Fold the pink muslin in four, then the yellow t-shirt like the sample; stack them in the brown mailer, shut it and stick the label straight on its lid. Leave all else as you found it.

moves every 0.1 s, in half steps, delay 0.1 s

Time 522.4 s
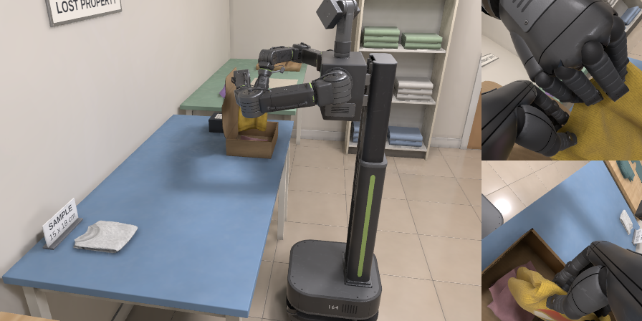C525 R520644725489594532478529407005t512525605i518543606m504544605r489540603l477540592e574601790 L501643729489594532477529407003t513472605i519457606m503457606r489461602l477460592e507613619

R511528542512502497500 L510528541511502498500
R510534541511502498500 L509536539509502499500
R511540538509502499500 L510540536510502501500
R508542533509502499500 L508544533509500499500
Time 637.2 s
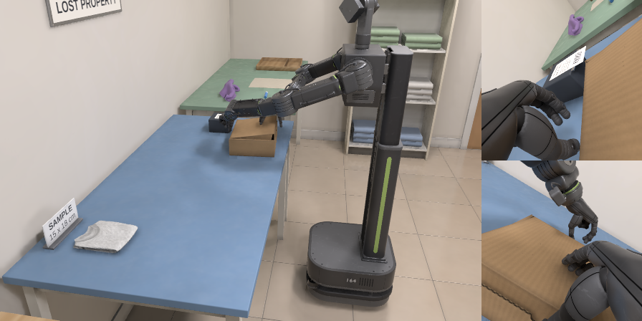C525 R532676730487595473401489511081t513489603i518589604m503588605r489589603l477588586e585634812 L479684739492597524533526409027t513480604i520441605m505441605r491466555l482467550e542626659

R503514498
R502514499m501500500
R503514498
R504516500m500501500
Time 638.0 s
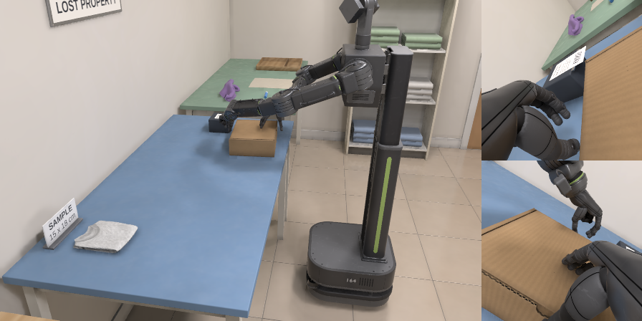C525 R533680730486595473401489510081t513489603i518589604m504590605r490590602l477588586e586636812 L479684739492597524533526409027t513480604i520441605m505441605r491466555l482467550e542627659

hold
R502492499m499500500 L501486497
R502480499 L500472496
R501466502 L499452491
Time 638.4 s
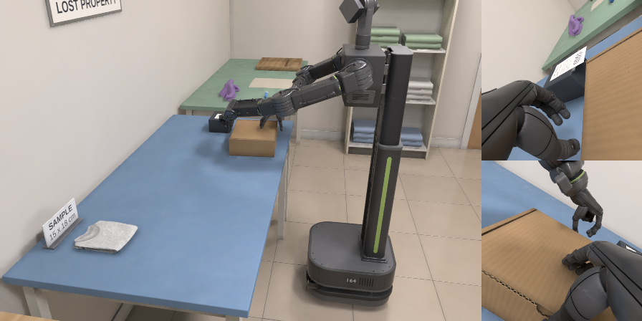C525 R533680730487595473401489511081t513489603i518589604m503590605r490590602l477588586e586636812 L479683738492597524533526409027t513480604i520441605m505441605r491466555l482467550e542626659

R502456503 L499442487
R503456505500500504500 L499442479
R504462507500500507500 L501454474503500501500
R503470512500500512500 L501464467
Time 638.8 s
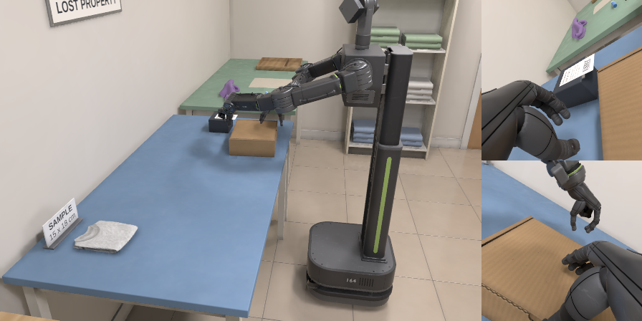C525 R533673731486595473401488511081t513489603i518589604m503590605r490590602l477588586e585633813 L478674736492597524533526409027t513480604i520441605m505441605r491466555l482467550e540621654

R500476519500500516500e514486520 L503472459505498501500
R498480529501500518500 L506476452507498503500
R496482537501500521500 L511480444507498503500
R493486544500498519500 L514482438505498501500e513492436
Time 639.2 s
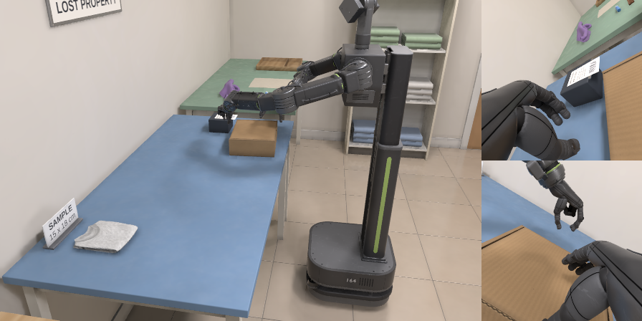C525 R532669735477593473403479511081t513489603i518589604m503590605r490590602l477588586e587631816 L478669729490596527533529410027t513480604i520441605m505441605r491466555l482467550e541619646

R490486550500498519500 L518484433505498501500e519492430
R488488558500500519500 L521486425505500501500e524496427
R488490565501500521500 L524488418505500501500
R486492574501500521500 L529490411505500501500
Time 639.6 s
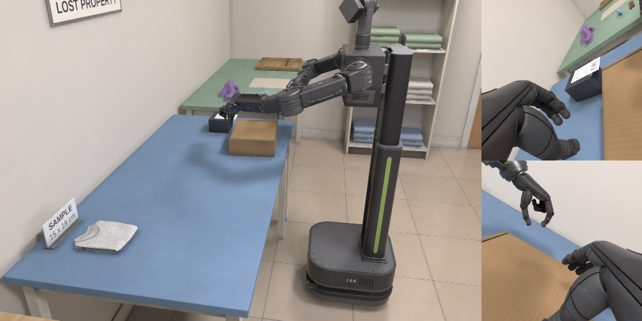C525 R530667744466590473406468510081t513489603i518589604m503590605r490590602l477588586e595629823 L481666717488595530534532412027t513480604i520441605m505441605r491466555l482467550e544618633

R483494577501500521500 L530492405505498501500
R481494578500500519500 L532494404505498501500
R482496576500500516500 L530496410
R485498565498500513500e541480522 L525498425503500501500
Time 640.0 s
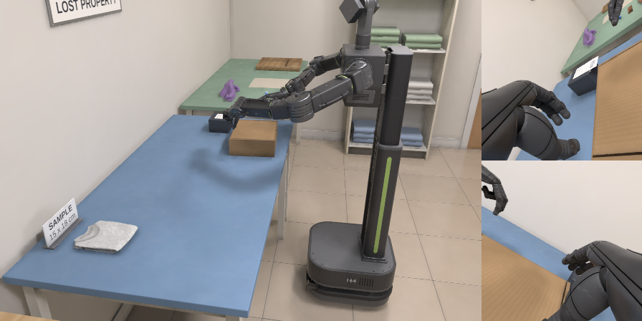C525 R526665758456585473410457510081t513489603i518589604m503590605r490590602l477588586e606626830 L486665700486593533534536413027t513480604i520441605m505441605r491466555l482467550e552618619

R489500548499500510500 L519500442503500501500
R494500529 L512500465
hold
hold
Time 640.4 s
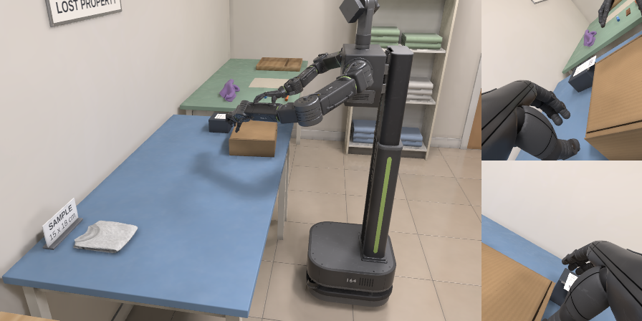C525 R524665766452583472413452510081t513489603i518589604m503590605r490590602l477588586e612623833 L489665691486593535534537414027t513480604i520441605m505441605r491466555l482467550e558619610

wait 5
R502498499
hold
hold
hold
Ri501500500m501500500r500494501l500499501
Ri502500500r500467497l501483506
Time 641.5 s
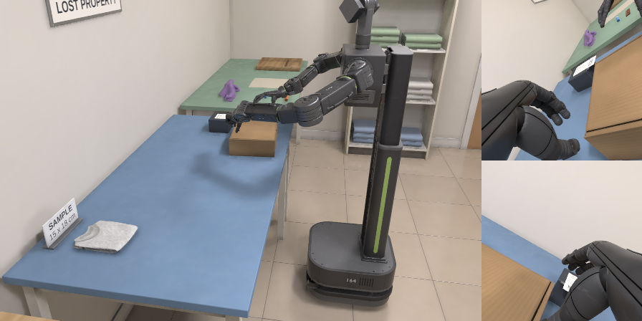C525 R524665766451583472413452510081t513489603i518589604m503590605r490590602l477588586e612623833 L489665691486593535535537414027t513480604i520441605m505441605r491466555l482467550e558619610

Rm502500500r501447475l504457499
Rr502456457l506448476
Rr501479462l504467460
Rr501497478l501489468
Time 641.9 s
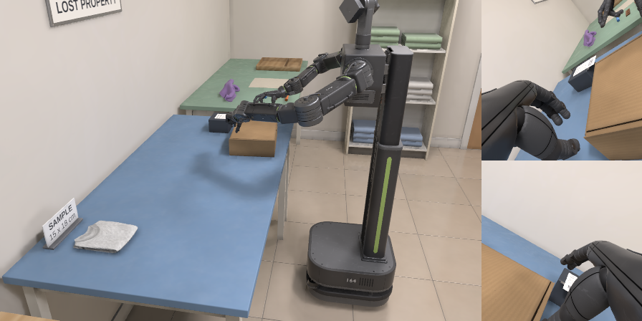C525 R524665766451583472413452510081t513489603i519587605m505590605r491534569l482535575e612623833 L489665691486593535535537414027t513480604i520441605m505441605r491466555l482467550e558619610

Rl500500487
Rr500501497
Rr500500498l501500498
Rr500500499
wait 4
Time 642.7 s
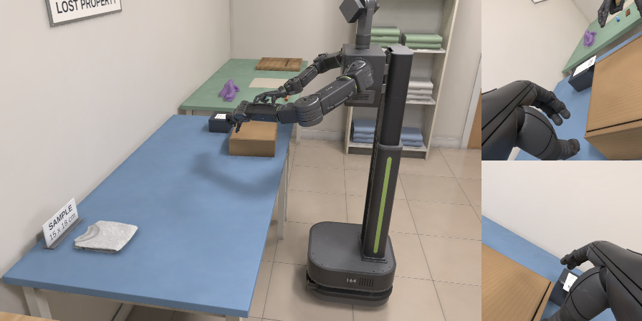C525 R524665766451583472413452510081t513489603i519588605m505590605r492534556l482532551e612623833 L489665691486593535535537414027t513480604i520441605m505441605r491466555l482467550e558619610

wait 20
R500500504500500504500t500510502i501495501m500496500
R498502513501500506500t500515502i501490501m500490500
R495504524502500511500t500515501i500490500m500488500
R492504530501500513500t499511500i500494499m500488500
R489506537499500517500t499509500i500493499m500488500
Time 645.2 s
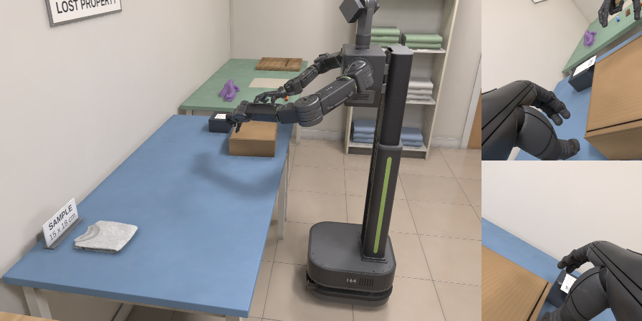C525 R523666768449581473414449509064t513502605i520577606m505581605r492534556l482532551e613624834 L489665691486593535535537414027t513480604i520441605m505441605r491466555l482467550e558619610

R484508540498500520500t500512500i500490500m500488500
R481514539498500520500t500512500i500489500m500488500
R479516538501500521500t500509500i500489500m500489500
R477516535501500521500t500503500i500495500m500495500
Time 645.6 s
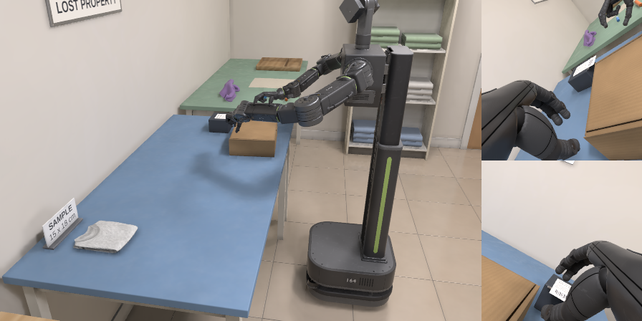C525 R520667775440575472420440510038t513516605i520567606m505565605r492534556l482532551e617626834 L489665691486593535534537414027t513480604i520441605m505441605r491466555l482467550e558619610

R474518531501500521500i500497500
R473520525501500521500t501505498i500497499m500497499r500500499l500501499e494530485
R470522520501500521500t500502500i500497500m500498500r500499500
R467520515500502519500t500504499i500497499m500498499r500500499
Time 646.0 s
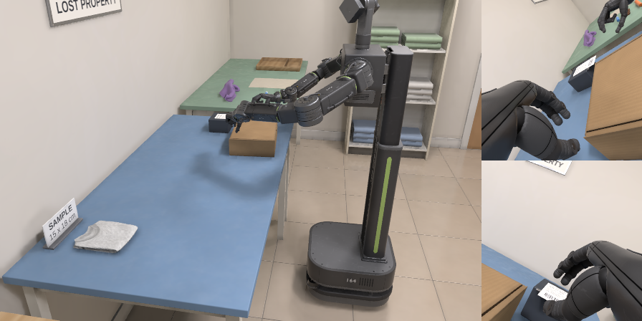C525 R515670781432567472428431509027t513520605i520560605m505560605r492534555l482532551e618631832 L489665691486593535535537414027t513480604i520441605m505441605r491466555l482467550e558619610

R465522512499502517500t500508498i499496499m500496499r500500498l500500498
R463524508499500517500t500499500i500499500m500500501r500500501l500499500
R460528507500500516500i500501501m500501501r500500501l500500501
R457530507501500513500l500500501
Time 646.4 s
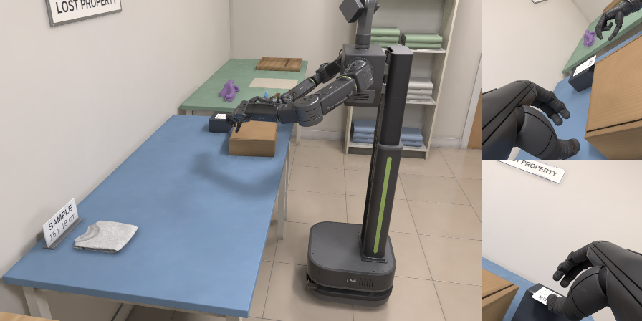C525 R508674783425559472436424510017t513526603i519556605m505556605r492533554l482533549e615637828 L489665691486593535535537414027t513480604i520441605m505441605r491466555l482467550e558619610

R457532507501500513500
R458530504500500512500
R463528504500502512500
R469522502501502509500
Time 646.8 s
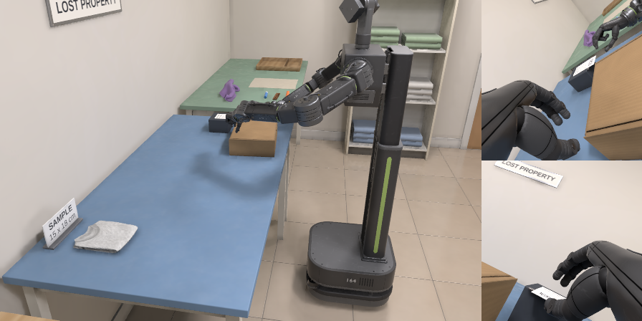C525 R500680784420553472443418509024t513521604i520558606m505558605r492534555l482533550e609643822 L489665691486593535535537414027t513480604i520441605m505441605r491466555l482467550e558619610

R478518502
R487510501499500503500
hold
hold
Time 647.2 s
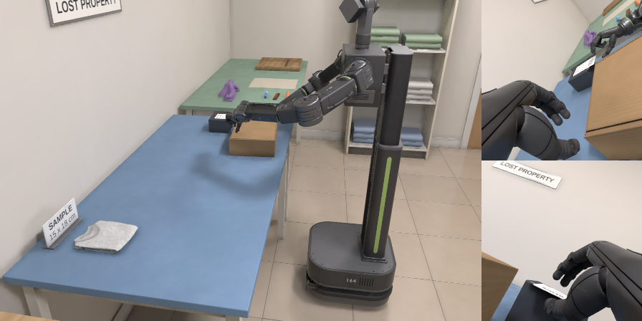C525 R495683785418549472446416510024t513521604i520558606m505558605r492534555l482533550e604645818 L489665691486593535535537414027t513480604i520441605m505441605r491466555l482467550e558619610

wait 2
R498498501503502501500
R492498502
R486498504503504501500
R483498503503504501500
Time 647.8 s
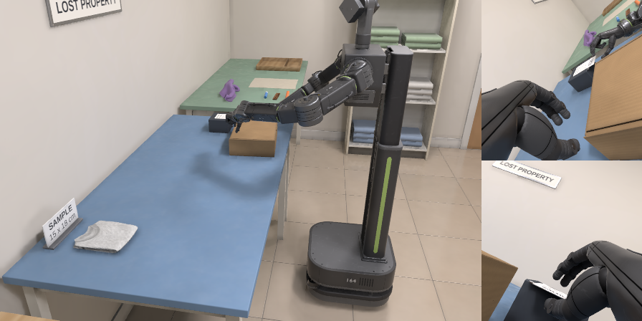C525 R494683785417549473447416509024t513521604i520558606m505558605r492534555l482533550e603646817 L489665691486593535535537414027t513480604i520441605m505441605r491466555l482467550e558619610

R480498502503506501500
R479498503503506501500
R480498505504506500500
R480500505504504500500
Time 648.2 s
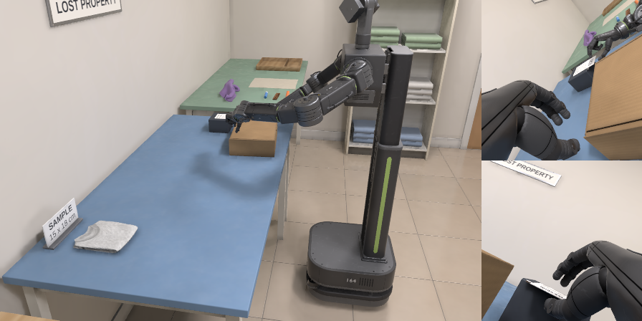C525 R490683786416549476447416510024t513521604i520558606m505558605r492534555l482533550e601647815 L489665691486593535535537414027t513480604i520441605m505441605r491466555l482467550e558619610

R483498503503504501500
R486498504503504501500
hold
hold
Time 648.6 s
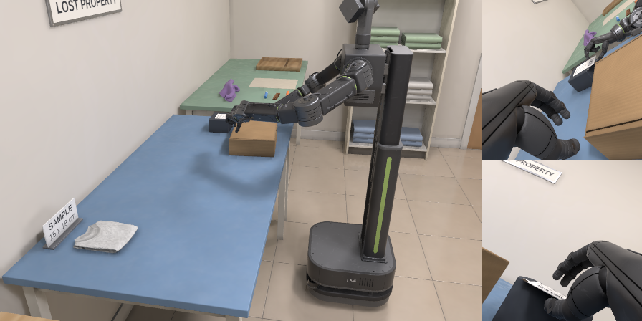C525 R487683787416550479448415509024t513521604i520558606m505558605r492534555l482533550e599647813 L489665691486593535535537414027t513480604i520441605m505441605r491466555l482467550e558619610

hold
hold
Rt500505500i500494500m500495500
hold
Rt500505500i500494500m500494500
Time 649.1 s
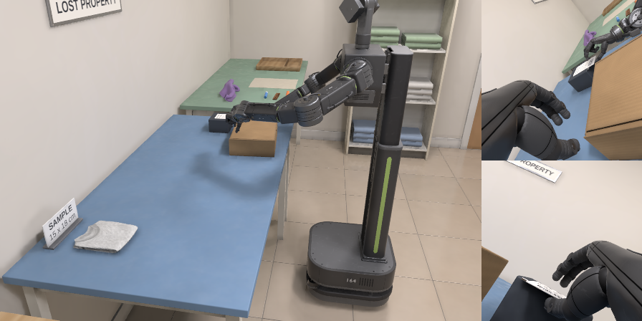C525 R486683787416550480448415509019t513524604i520555606m505555606r492534555l482533550e598647813 L489665691486593535535537414027t513480604i520441605m505441605r491466555l482467550e558619610

Rt500504500i500494500m500494500
Rt500504500i500494500m500494500
Rt500504500i500493499m500494499
Rt500504500i500493499m500494499
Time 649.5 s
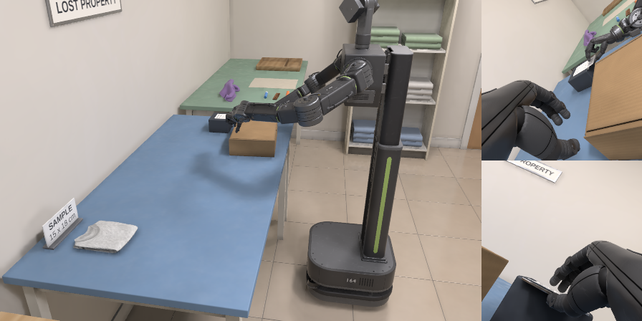C525 R486683787416550480448415509006t513529604i520547606m505548606r492534555l482533550e598647813 L489665691486593535535537414027t513480604i520441605m505441605r491466555l482467550e558619610

Rt500504500m500495500
Rt500504500
Rt500503499m500499499
Rt501509497i499497499m500496497r500500499l500500499
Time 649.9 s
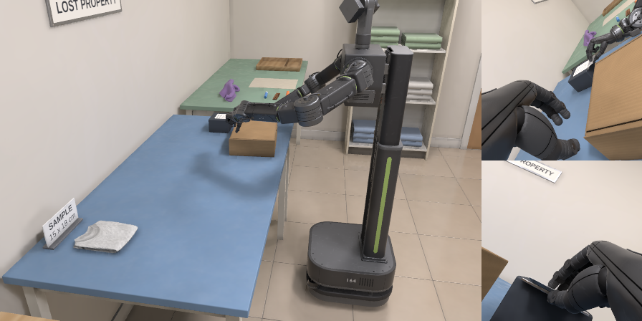C525 R486683787416550480448415509000t513531605i520543605m505544606r492534555l482533550e598647813 L489665691486593535534537414027t513480604i520441605m505441605r491466555l482467550e558619610

R500500500t501513494i498494497m499494495r500500497l501500498
Rt501514495i498493497m499493496
Ri498493497m499492496r500500498l501500498
Rr500500498l501500498
Rr500500498
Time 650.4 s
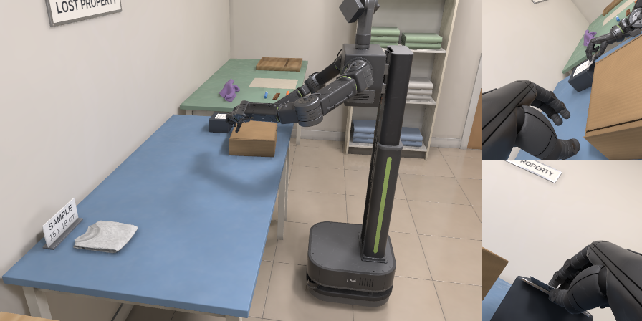C525 R486683787416550480448415509000t513533604i520542605m505544605r492533552l483533548e598647813 L489665691486593535534537414027t513480604i520441605m505441605r491466555l482467550e558619610

Rr500500498l500500498
Rr500500498l500500498
Rr500500498
hold
Rr500501498l500501499
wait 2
R501498502
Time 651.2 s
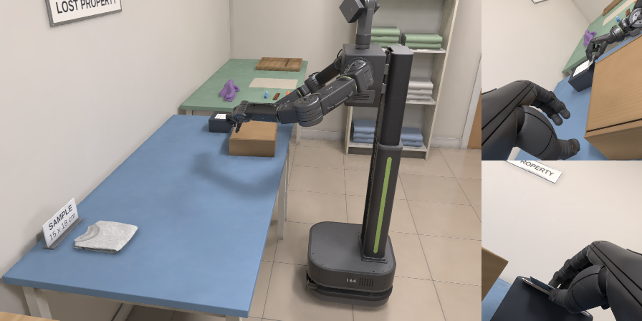C525 R486683787416550480448415509000t513533604i520542605m505544605r492534548l482534544e598647813 L489665691486593535534537414027t513480604i520441605m505441605r491466555l482467550e558619610

R500494500r499501499l500501499
R500490500
R500488500
R500486500
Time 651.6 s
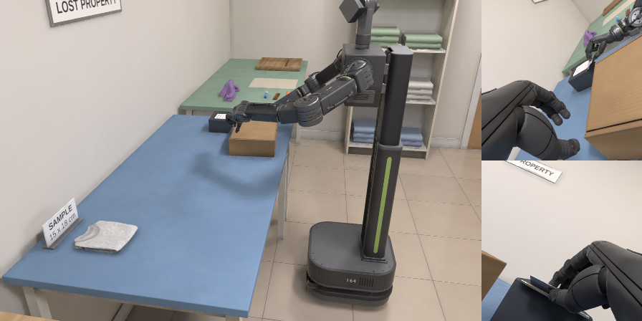C525 R486682787416550480448415509000t513533604i520542605m505543604r491535547l482535543e598647813 L489665691486593535535537414027t513480604i520441605m505441605r491466555l482467550e558619610

R500484500i498493497m500494497r500501500
R500482500
R500482500
R500484500
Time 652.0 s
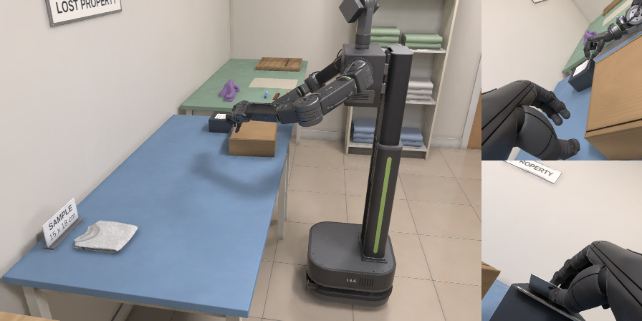C525 R486680787416550480448415509000t513534604i520542605m505543604r491536547l482535543e599646814 L489665691486593535534537414027t513480604i520441605m505441605r491466555l482467550e558619610

R500484500
R500484500
R500484500
R500484500
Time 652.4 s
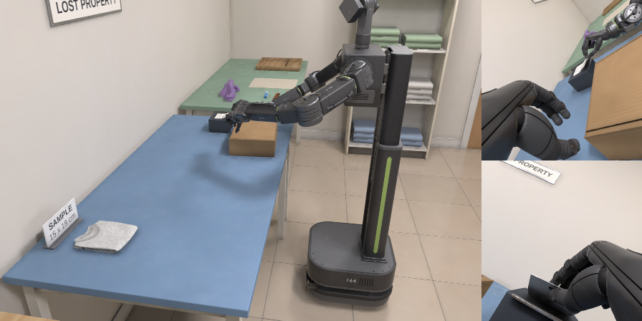C525 R485678787416550480448415509000t513534604i520542605m505543604r491536547l482535543e599645815 L489665691486593535535537414027t513480604i520441605m505441605r491466555l482467550e558619610

R498484501
R498484501
R498484501
R498484501
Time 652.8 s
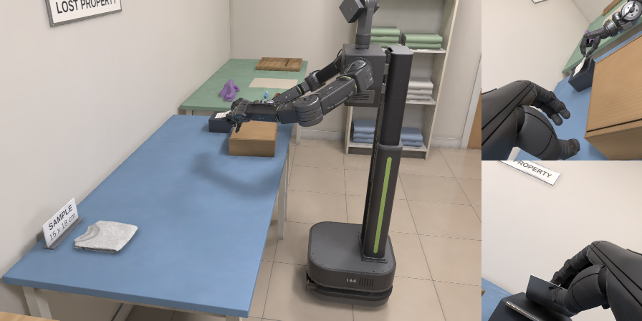C525 R484675787416550480448415509000t513534604i520542605m505543604r491536547l482535543e599645815 L489665691486593535535537414027t513480604i520441605m505441605r491466555l482467550e558619610

R498484501
R498484501
R500484500
R500484500
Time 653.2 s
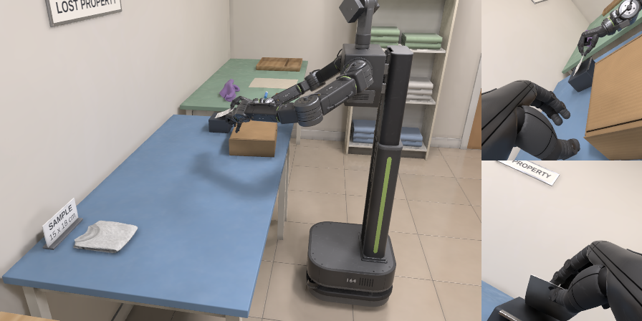C525 R484673787416550480448415509000t513534604i520542605m505543604r491536547l482535543e599644816 L489665691486593535534537414027t513480604i520441605m505441605r491466555l482467550e558619610

R500484500
R500484500
R500484500
R502486499
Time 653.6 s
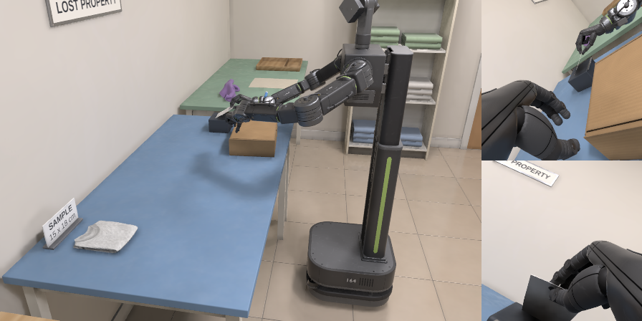C525 R483670787416550480448415509000t513534604i520542605m505543604r491536547l482535543e599643817 L489665691486593535535537414027t513480604i520441605m505441605r491466555l482467550e558619610

R504486500
R504484500
R504484500
R504484500e497492507
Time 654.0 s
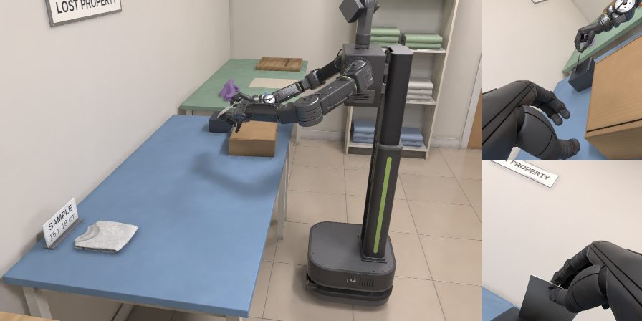C525 R484668787416550480448415509000t513534604i520542605m505543604r491536547l482535543e599643817 L489665691486593535535537414027t513480604i520441605m505441605r491466555l482467550e558619610

R506484499
R506484499
R506484499
R506486499
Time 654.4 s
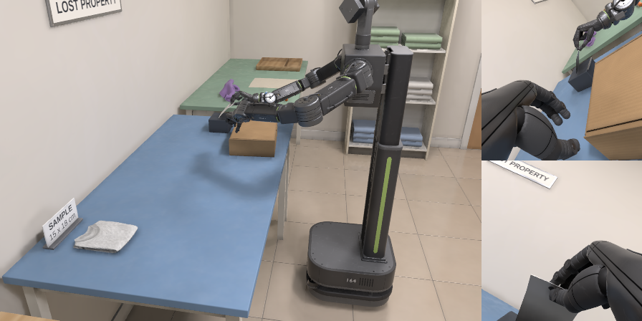C525 R484665787416550480448415509000t513534604i520542605m505543604r491536547l482535543e600641819 L489665691486593535534537414027t513480604i520441605m505441605r491466555l482467550e558619610

R506488499
R504490500
hold
hold
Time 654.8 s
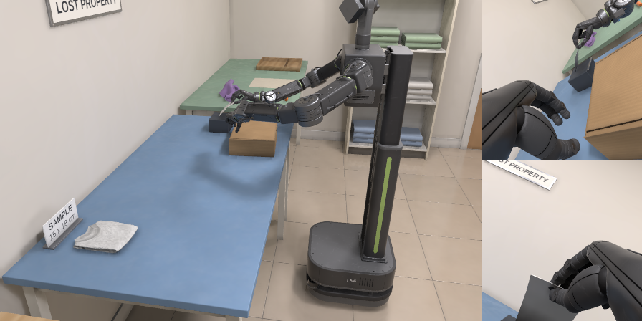C525 R485664787416550480448415509000t513534604i520542605m505543604r491536547l482535543e601641820 L489665691486593535535537414027t513480604i520441605m505441605r491466555l482467550e558619610

hold
R507494491
R511492484
R516486476
R521482469498500501500
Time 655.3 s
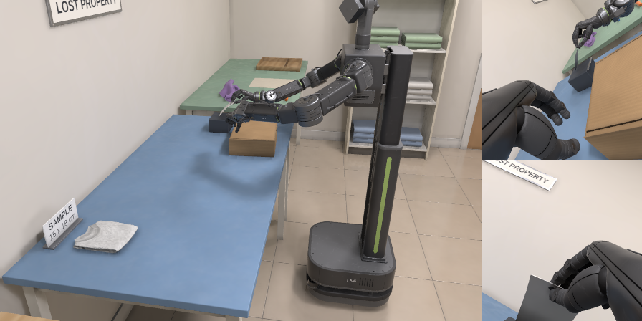C525 R485663786416550480448415509000t513534604i520542605m505543604r491536547l482535543e601641820 L489665691486593535535537414027t513480604i520441605m505441605r491466555l482467550e558619610

R526478461498498501500
R530478452
R531480447498498501500
R534484443498498501500
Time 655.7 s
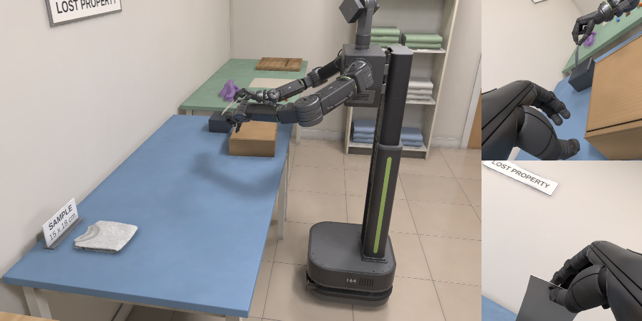C525 R489660780416550479448415509000t513534604i520542605m505543604r491536547l482535543e603641821 L489665691486593535534537414027t513480604i520441605m505441605r491466555l482467550e558619610

R534488443498498501500e501504497
R535494442498498501500e497506495
R535498442498498501500e498508492
R534498440498498501500
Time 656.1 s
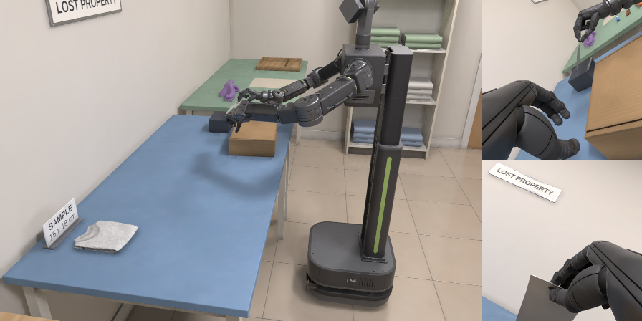C525 R495658770416549478448415510000t513534604i520542605m505543604r491536547l482535543e603642821 L489665691486593535535537414027t513480604i520441605m505441605r491466555l482467550e558619610

R534500440497498499500
R534500440497498499500
R534498440
R534498440497496502500t502512495m500495498
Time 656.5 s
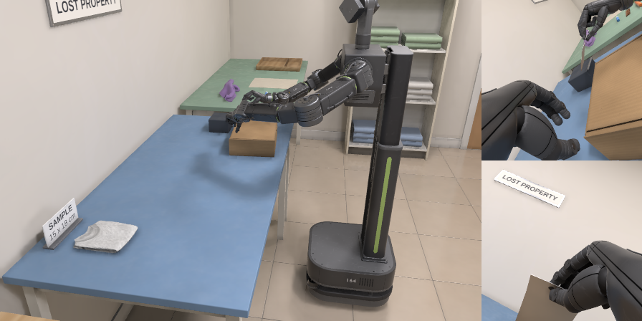C525 R501658759416549477448415510000t513534604i520542605m505543604r491536547l482535543e603644818 L489665691486593535535537414027t513480604i520441605m505441605r491466555l482467550e558619610

R535500442
R535500442e492518479
R535498442498498501500e490516480
R536498444497498499500
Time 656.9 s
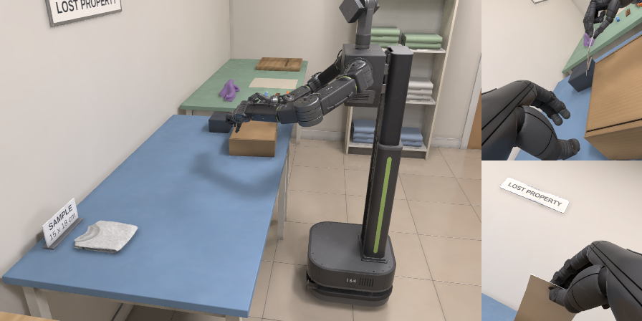C525 R506658748416548475448415511000t513534604i520542605m506543605r491536547l482535543e603648815 L489665691486593535535537414027t513480604i520441605m505441605r491466555l482467550e558619610

R537502445
R536506451
R532510456
R529516462
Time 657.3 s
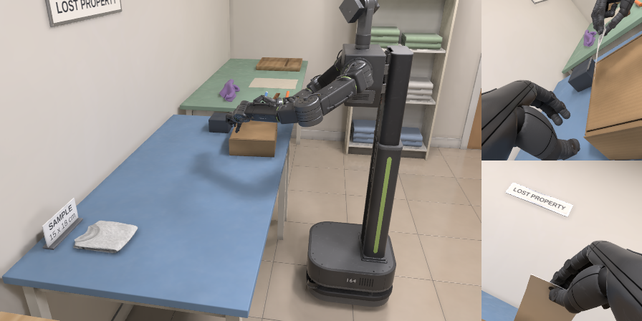C525 R512658738416548474448415512000t513534604i520542605m506543605r491536547l482535543e602652811 L489665691486593535534537414027t513480604i520441605m505441605r491466555l482467550e558619610

R523516472
R518514480
R512508488
hold
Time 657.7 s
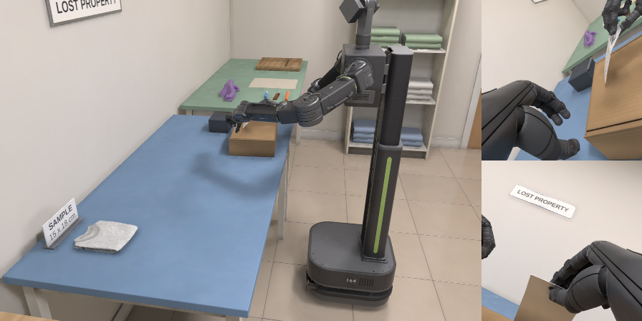C525 R516661733416548474448415512000t513534604i520542605m506543605r491536547l482535543e603655807 L489665691486593535535537414027t513480604i520441605m505441605r491466555l482467550e558619610

hold
hold
hold
Lt512495500i501491501m500496502r500500501
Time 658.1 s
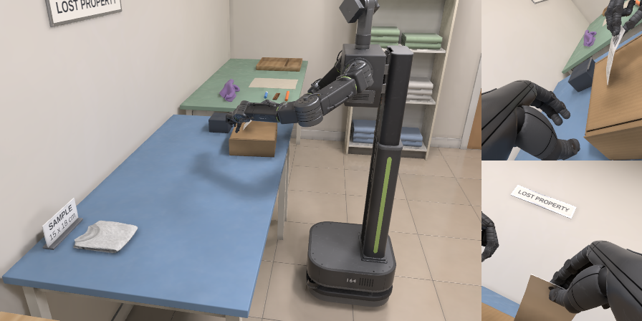C525 R517661732416548474448415512000t513534604i520542605m506543605r491536547l482535543e603656807 L489665691486593535535537414027t513480604i520441605m505441605r491466555l482467550e558619610

Lt533480494i502471497m500481503r500502512l501502504
Lt541463481i503450485m500453497r497481539l497494524
Lt530452468i502453478m499443485r494437540l489465537
Lt502450463i501470480m499455479r494413510l480437520
